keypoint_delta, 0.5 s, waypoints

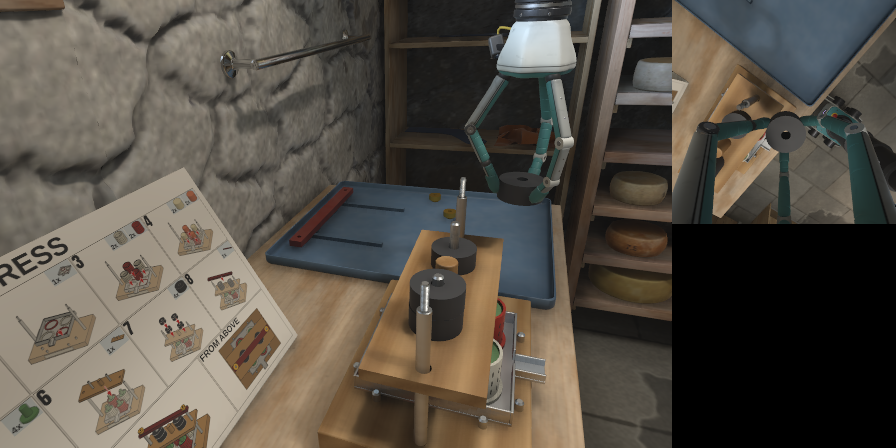R 232 228 558, 0 100 0, 97 0 -25, 48, tips 0 -28 198, 27 16 199, -26 15 199. Base. Camera 453, -3 43 90, 100 6 0

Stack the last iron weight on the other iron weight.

R407490458515499497486499504t500531490i456474481m543478482 B500500500
